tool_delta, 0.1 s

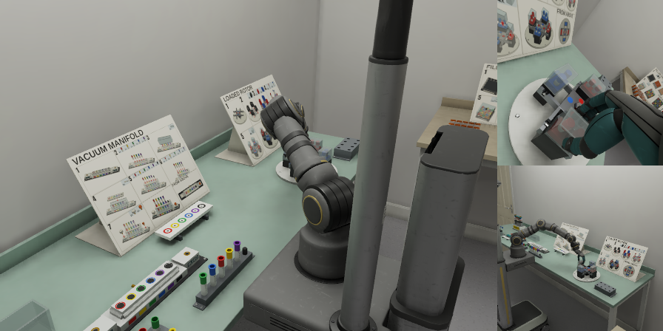R 178 622 1384, -2 100 0, 53 2 85, 28, tips 13 18 104, 21 58 106, 5 59 105. Base. Camera 1523, -1 43 90, 100 1 0

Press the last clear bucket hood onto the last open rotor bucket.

R500501500500500500485t502524493i498487496m500490496 B500500500
